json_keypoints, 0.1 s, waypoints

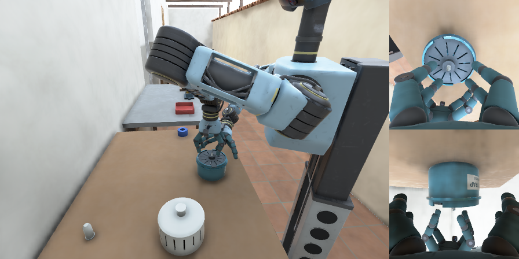R 302 -15 74, 6 91 -41, -100 6 0, 112, tips 19 -85 120, 19 84 120, -19 84 120, -19 -84 120. L 318 31 112, 0 0 -100, 99 10 0, 59, tips 19 38 131, 19 -37 131, -19 -29 131, -19 29 131. Base. Camera 134 656 525, 33 -83 -45, -93 -37 -1
{"right": {"points": [295.0, -124.8, 123.0, 367.7, -19.6, 74.1, 236.2, -11.1, 74.5], "thumb": [18.6, -84.5, 120.1], "index": [18.6, 84.5, 120.1], "middle": [-18.6, 84.5, 120.1], "ring": [-18.6, -84.5, 120.1]}, "left": {"points": [317.6, 31.5, 232.5, 356.9, 35.3, 112.4, 278.1, 27.1, 112.5], "thumb": [18.5, 38.1, 131.3], "index": [18.6, -37.4, 131.3], "middle": [-18.6, -29.0, 130.6], "ring": [-18.6, 29.0, 130.6]}, "base": [0.0, 0.0, 0.000]}

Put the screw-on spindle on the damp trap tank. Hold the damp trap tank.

{"right": {"points": [296.9, -80.0, 105.7, 370.0, 24.8, 56.6, 238.7, 33.8, 56.6], "thumb": [18.6, -84.7, 120.0], "index": [18.6, 84.7, 120.0], "middle": [-18.6, 84.7, 120.0], "ring": [-18.6, -84.7, 120.0]}, "left": {"points": [381.6, 145.2, 233.9, 428.3, 144.2, 113.8, 334.3, 146.5, 114.0], "thumb": [18.5, 44.7, 131.2], "index": [18.6, -44.7, 131.6], "middle": [-18.6, -43.5, 130.8], "ring": [-18.6, 44.3, 131.3]}, "base": [0.0, -0.2, 0.000]}
